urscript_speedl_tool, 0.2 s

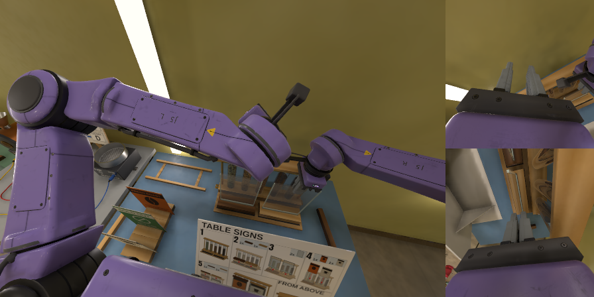R 261 475 249, -3 100 0, 20 0 98, 7. L 116 238 321, 34 40 85, 65 56 -52, 30. Base. Camera 1475, 0 73 68, 100 0 0

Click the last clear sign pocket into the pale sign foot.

speedl(in_tool([0.000, 0.002, -0.001, -0.01, -0.01, 0.00]), a=5) # right
rq_move(173) # right
speedl(in_tool([0.000, 0.000, 0.000, 0.00, 0.00, 0.00]), a=5) # left
rq_move(173) # left
set_base([0.000, 0.000, 0.00])
